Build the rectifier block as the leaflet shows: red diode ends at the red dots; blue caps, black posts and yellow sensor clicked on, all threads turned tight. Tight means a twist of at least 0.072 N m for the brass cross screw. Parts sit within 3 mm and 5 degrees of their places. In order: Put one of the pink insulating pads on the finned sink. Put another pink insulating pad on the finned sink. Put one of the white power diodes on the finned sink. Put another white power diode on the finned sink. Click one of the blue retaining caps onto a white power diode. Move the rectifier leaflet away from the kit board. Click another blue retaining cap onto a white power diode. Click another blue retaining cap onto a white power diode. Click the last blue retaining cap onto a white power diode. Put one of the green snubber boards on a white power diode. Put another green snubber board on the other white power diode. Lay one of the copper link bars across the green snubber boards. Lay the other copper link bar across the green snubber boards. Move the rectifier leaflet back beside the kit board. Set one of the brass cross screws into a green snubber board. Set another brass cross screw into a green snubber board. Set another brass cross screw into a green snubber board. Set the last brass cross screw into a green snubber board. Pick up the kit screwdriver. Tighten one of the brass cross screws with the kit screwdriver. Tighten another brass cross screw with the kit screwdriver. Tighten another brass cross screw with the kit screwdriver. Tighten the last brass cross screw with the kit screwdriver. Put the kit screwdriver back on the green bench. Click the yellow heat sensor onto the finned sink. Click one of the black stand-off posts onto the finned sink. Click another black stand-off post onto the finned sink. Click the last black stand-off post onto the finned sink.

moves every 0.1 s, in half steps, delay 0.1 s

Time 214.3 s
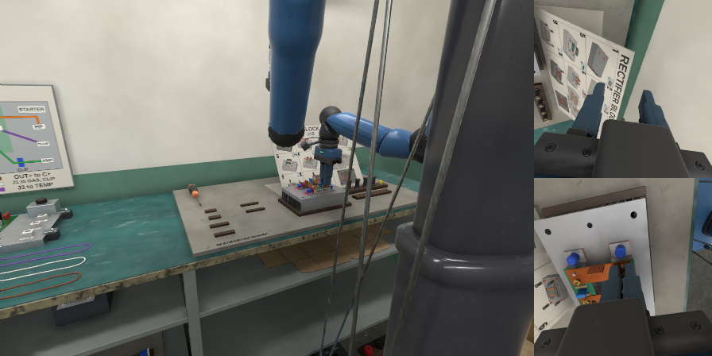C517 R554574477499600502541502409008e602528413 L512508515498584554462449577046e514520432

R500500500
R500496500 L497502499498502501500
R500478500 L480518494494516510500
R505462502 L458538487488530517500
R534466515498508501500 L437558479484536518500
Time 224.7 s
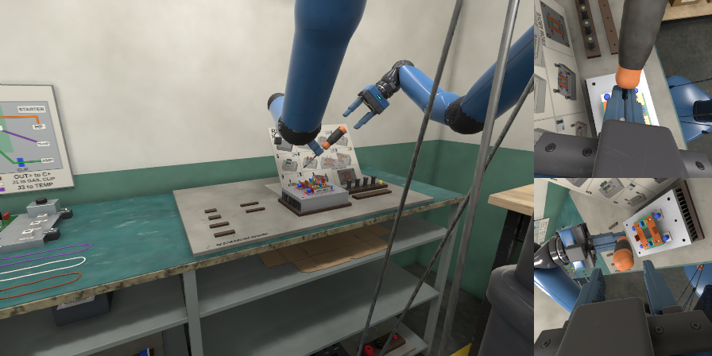C517 R575520490429571498571571503051e626510419 L550548489567574502504500400005e520515409

hold
hold
R499500498
R500500496 L501500497
hold
R501500497
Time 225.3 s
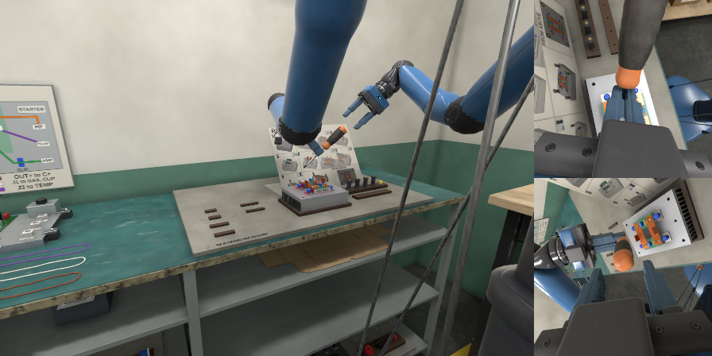C517 R575520490429571498571571503051e626510419 L550548489567574502504500400005e520515409

hold
hold
hold
R482520500
R463540497
R452550496499500498500
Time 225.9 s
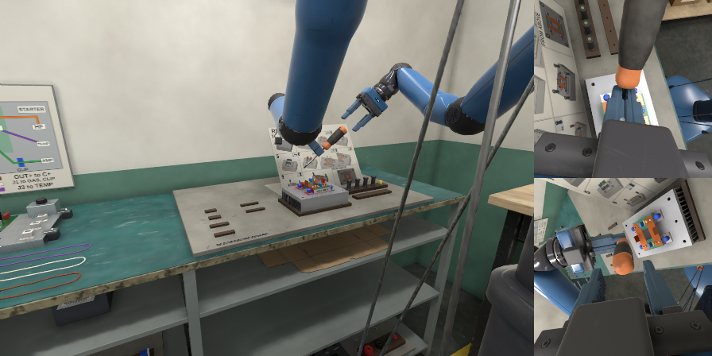C517 R574522490429571497571571503051e626511418 L551548489567575502504500400005e521515409

R447552496
R445554495
R447554496
R462538498
R479520499
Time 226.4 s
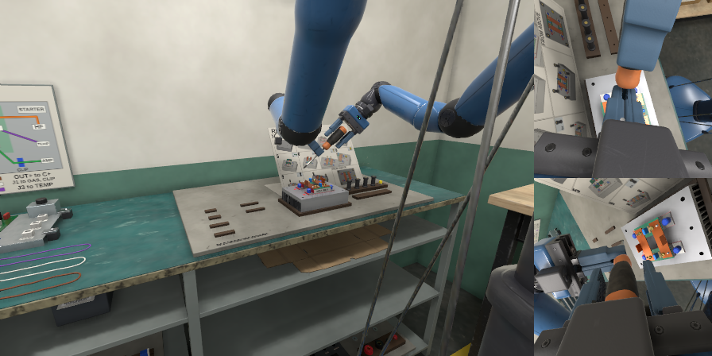C517 R558538489430571497571570502051e620512415 L550548489567575502504500400005e521515409

R493508499
R499502498
hold
R499498498500500500470
hold
hold
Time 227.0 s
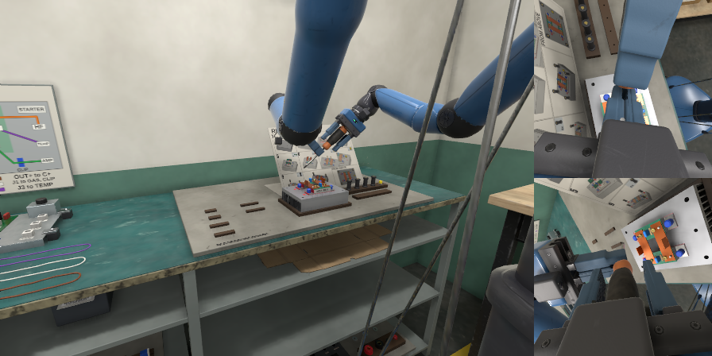C517 R556540489430571497571570502051e619512415 L550548489567575502504500400005e521515409

hold
hold
hold
hold
hold
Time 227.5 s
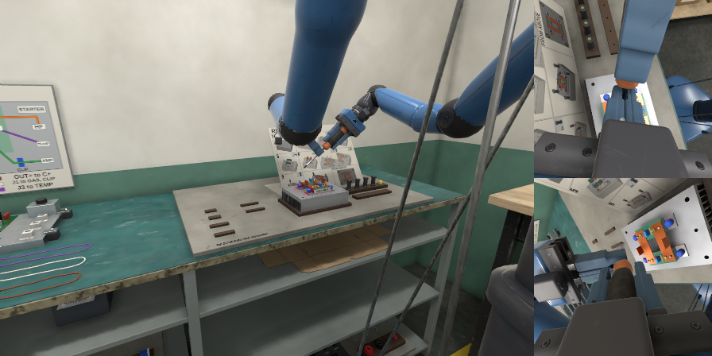C517 R556540489430571497571570502030e619512415 L550548489567574502504500400005e521515409

hold
hold
hold
hold
R503498501
hold
hold
hold
L499500498500500500519
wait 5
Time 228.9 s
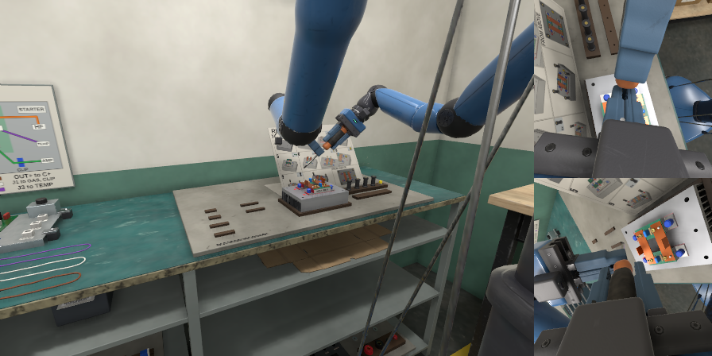C517 R556540489430571497571570502030e619512415 L551548489567574502504500400005e521515409

hold
hold
L495492498
L484478499
L469462499
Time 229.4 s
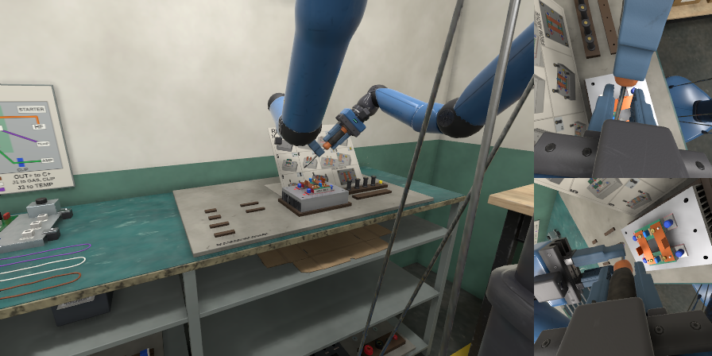C517 R557540489430571497571570502030e619512415 L550548489567575502504500400024e520515409

L454448497
R498498496514486496500 L444458493497496508500
R499498494538460486500 L434488487493490523500
R498498492551442480500 L418510481495484536500
R497498488552436480500 L397520478503480539500
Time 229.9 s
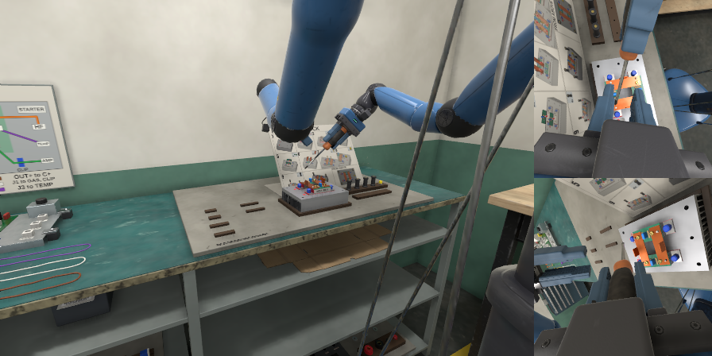C517 R557540489434575497573565522030e618512415 L537539488560580503508498400024e516514410

R496496486550432479500 L380522475507478539500
R495494485547430478500 L372524472505478539500
R495492485545428479500 L376522472499476540500
R493492481541426478500 L390518474495474540500
R493492481536426478500 L412514478489476538500
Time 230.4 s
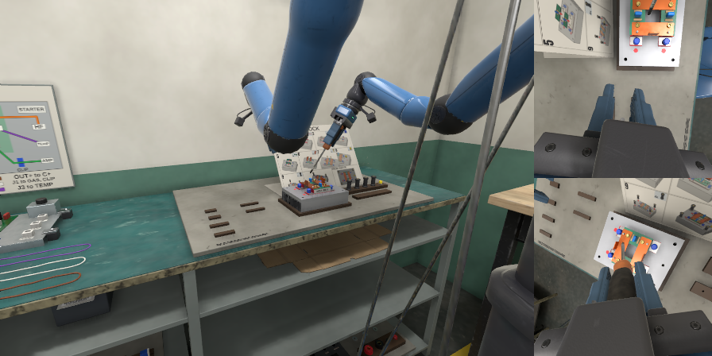C517 R555539485453588498545526585030e612510415 L505545481526595515528507404024e512519402

R493494481532424478500 L433510481485476534500
R493494481529422477500 L459506488486482527500
R493494481527420478500 L484502494
R494494483523420478500
R494494483518420478500
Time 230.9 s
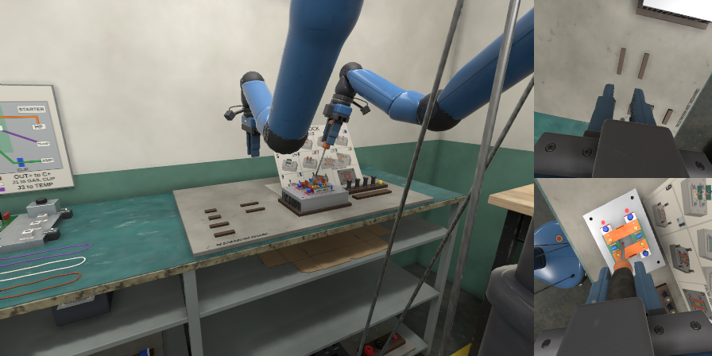C517 R553538480474597499475494597030e604508414 L489547477498600508542508410024e512519402

R494498483516418477500
R498502486511418477500
R500508491506428480500 L500500500500498500500
R502516495504444485500
R501516497502466490500 L500500500500500500500
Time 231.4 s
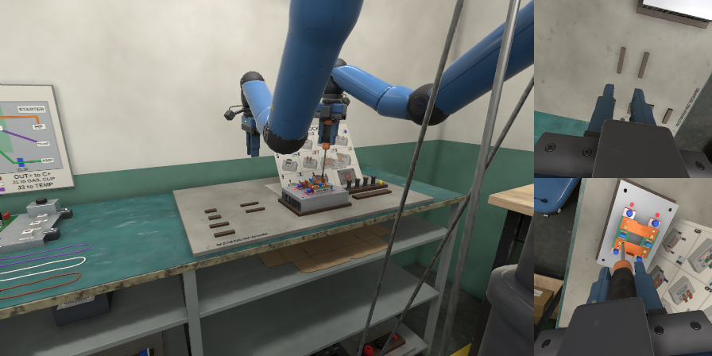C517 R552538476496600499415497552030e597504413 L489547477498600508543508410024e512519402

R501508497501486497500
L502498499
R502498499500500500500
R500498500
hold
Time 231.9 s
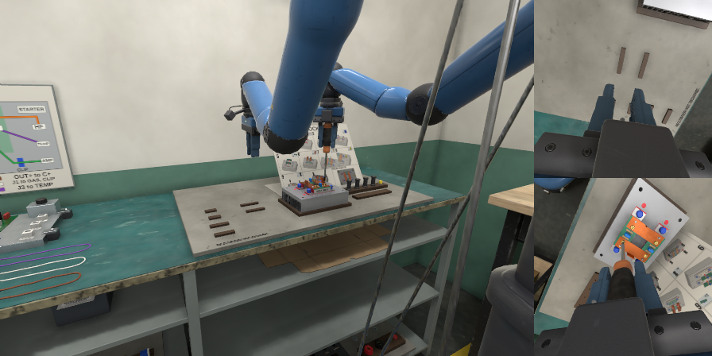C517 R553540476499600500408500538030e596504413 L489547477498600508543508410024e512519402

R501502502500482500500
R503506505500450500500
R505512506500446500500
R504516503500472500500
R500514500
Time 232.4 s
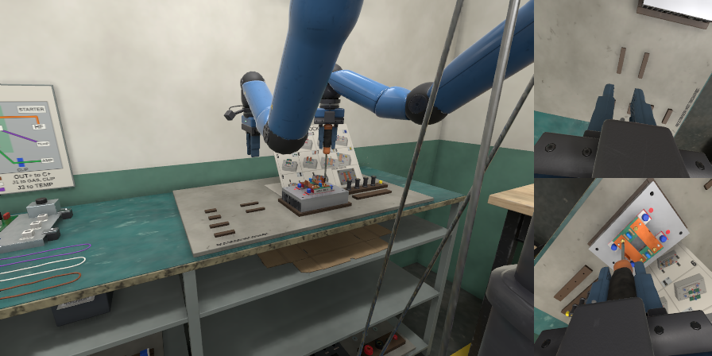C517 R553542477500600500401500512030e596504413 L489547477498600508543508410024e512519402

R499508498
hold
R500502500502500499500
hold
hold
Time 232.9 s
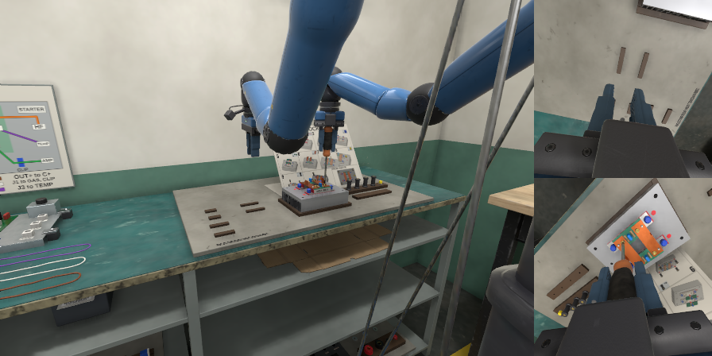C517 R553544477500600500400500509030e596504413 L489547477498600508543508410024e512519402

R501502502500546500500
R500504500500592500500
R500502500502608499500
R502502499502610499500 L500500500
R502502499500608500500
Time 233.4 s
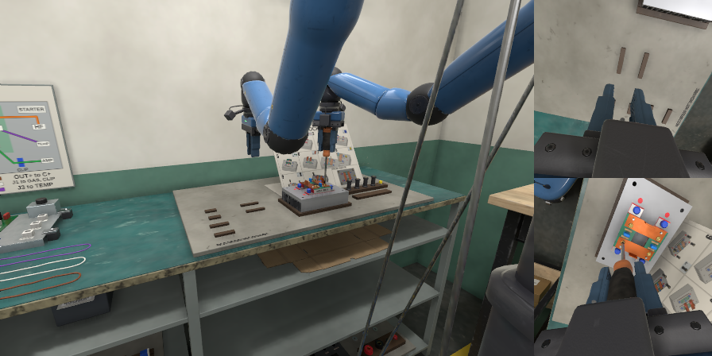C517 R553544477500600500420500559030e596504413 L489547477498600508543508410024e512519402

R500502500500608500500
R500502500500608500500
R500502500500608500500
R500502500500608500500
R500502500500608500500
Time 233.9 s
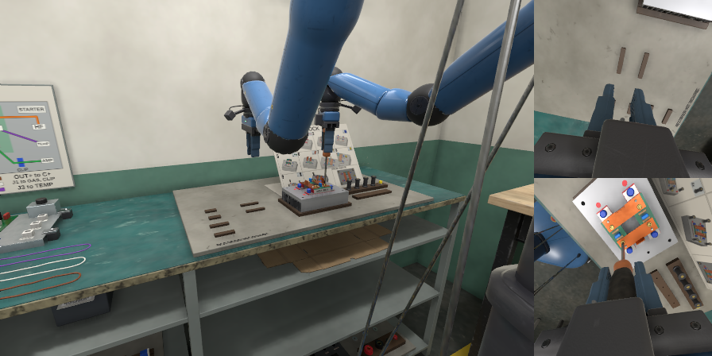C517 R553544477500600500510500599030e597505413 L489547477498600508543508410024e512519402

R500502500500608500500
R501502502500608500500
R501502502500610500500
R500502500500608500500
R500502500500608500500
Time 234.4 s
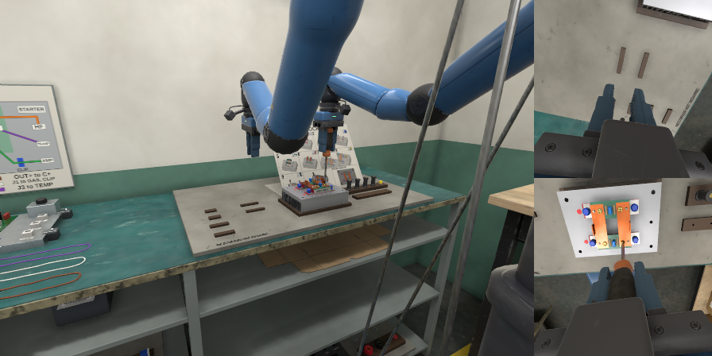C517 R553544477500600500591500541030e596504413 L489547477498600508543508410024e512519402

R500502500500608500500
R502502499500608500500
R502502499500608500500
R500502500500608500500
R500502500500608500500
